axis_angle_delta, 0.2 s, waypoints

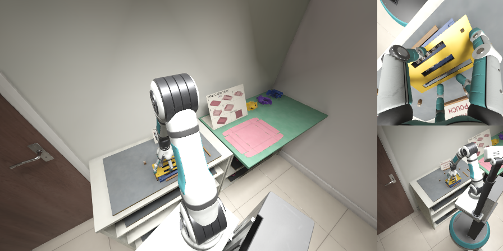R 440 -142 87, 0 1 -100, 95 -31 0, 85, tips 0 -57 146, 89 -29 145, 27 38 146, -27 38 146, -89 -29 145. Base. Camera -1 125 854, 51 -53 -67, -72 -69 0

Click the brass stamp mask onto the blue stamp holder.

position: -0.1 -0.4 -1.0; rotation: -0.16 0.12 0.98 2.3; gripper: 7.0; thumb: 0.0 0.8 -0.1; index: 0.1 0.0 0.0; middle: -0.3 -0.5 -0.1; ring: 0.3 -0.5 -0.1; little: 0.0 0.0 0.0
base: 0.0 0.0 0.0
